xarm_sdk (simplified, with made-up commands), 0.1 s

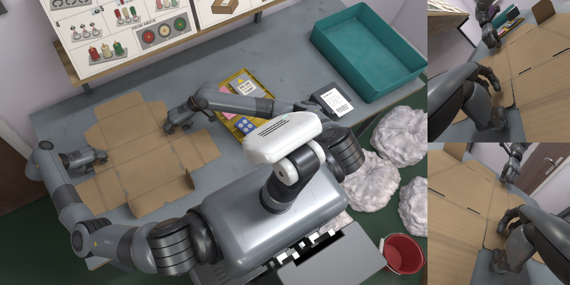R 552 6 5, -1 17 -99, 24 96 16, 18, tips 16 21 110, 26 67 109, 6 44 75, -13 40 67. L 563 331 11, 0 -25 -97, -16 96 -24, 17, tips 16 -22 110, 26 -67 109, 6 -44 75, -13 -40 66. Base. Camera -57 227 1189, 37 -24 -90, -50 -87 3
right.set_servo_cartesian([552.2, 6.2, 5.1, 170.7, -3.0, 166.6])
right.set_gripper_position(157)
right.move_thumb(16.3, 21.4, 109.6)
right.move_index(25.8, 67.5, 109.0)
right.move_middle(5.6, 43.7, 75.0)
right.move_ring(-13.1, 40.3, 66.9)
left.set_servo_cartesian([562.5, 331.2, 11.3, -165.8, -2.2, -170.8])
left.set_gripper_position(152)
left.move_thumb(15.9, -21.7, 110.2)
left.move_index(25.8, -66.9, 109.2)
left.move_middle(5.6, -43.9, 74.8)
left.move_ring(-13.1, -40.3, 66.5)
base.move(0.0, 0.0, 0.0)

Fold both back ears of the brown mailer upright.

right.set_servo_cartesian([551.2, 14.9, 15.3, 163.9, -3.1, 166.9])
right.set_gripper_position(47)
right.move_thumb(17.3, 26.4, 107.6)
right.move_index(25.8, 67.6, 109.1)
right.move_middle(5.6, 43.8, 74.7)
right.move_ring(-13.1, 40.4, 66.6)
left.set_servo_cartesian([563.5, 321.4, 28.7, -158.3, -2.4, -171.1])
left.set_gripper_position(27)
left.move_thumb(18.1, -27.3, 107.9)
left.move_index(25.6, -66.8, 109.0)
left.move_middle(5.6, -43.9, 74.2)
left.move_ring(-13.1, -40.2, 65.8)
base.move(0.1, 0.0, 0.1)
